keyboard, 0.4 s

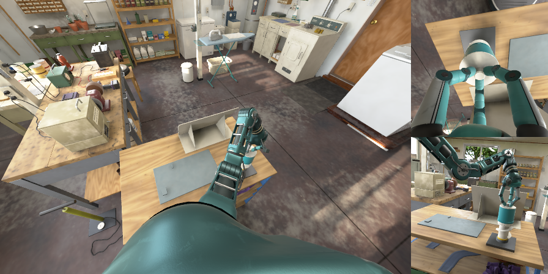R 245 632 424, -2 100 2, -97 -2 26, 16, tips 0 -17 151, 15 9 152, -13 7 152. Base. Camera 1713, 0 78 63, 100 0 0

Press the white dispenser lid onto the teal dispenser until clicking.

> f6 x15 index 0 -1 0
